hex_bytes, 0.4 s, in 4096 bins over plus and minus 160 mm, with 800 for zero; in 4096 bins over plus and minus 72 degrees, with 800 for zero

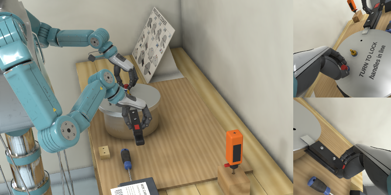R -96 836 1389, 0 100 0, 99 0 15, 27, tips 15 24 124, 21 66 125, 4 66 125. L -146 825 1691, -1 100 1, -95 -1 31, 18, tips 16 -30 124, 24 -63 125, 6 -63 125. Base. Camera 994, -3 46 88, 100 7 0

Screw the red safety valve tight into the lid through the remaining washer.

800800800800800800E068008008008008008008008008007EE7EC8018028012F5C9E8008008008007F4800800800800800800800
